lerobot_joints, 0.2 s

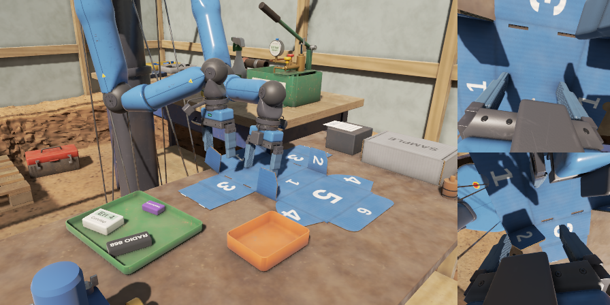R joints -25 2 111 -3 -109 -57, 418 -65 77, 8 -1 -100, 99 -15 8, 94. L joints -20 18 78 10 -94 -77, 510 15 17, -2 -17 -98, -99 15 0, 93. Torso joints 728. Base. Camera 1081 -767 440, -62 70 -36, 75 66 0
{"right_j1.pos": -25.5, "right_j2.pos": 2.0, "right_j3.pos": 110.6, "right_j4.pos": -2.6, "right_j5.pos": -109.0, "right_j6.pos": -56.7, "right_grip.pos": 100, "left_j1.pos": -20.4, "left_j2.pos": 17.9, "left_j3.pos": 78.3, "left_j4.pos": 9.8, "left_j5.pos": -94.1, "left_j6.pos": -77.4, "left_grip.pos": 99, "t1.pos": 728.1, "forward.pos": 0.0, "left.pos": 0.0, "turn_left.pos": 0.0}

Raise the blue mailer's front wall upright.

{"right_j1.pos": -23.7, "right_j2.pos": 5.0, "right_j3.pos": 108.3, "right_j4.pos": -2.9, "right_j5.pos": -109.0, "right_j6.pos": -58.5, "right_grip.pos": 100, "left_j1.pos": -20.4, "left_j2.pos": 17.6, "left_j3.pos": 77.1, "left_j4.pos": 9.8, "left_j5.pos": -92.7, "left_j6.pos": -77.5, "left_grip.pos": 100, "t1.pos": 727.3, "forward.pos": 0.0, "left.pos": 0.0, "turn_left.pos": 0.0}
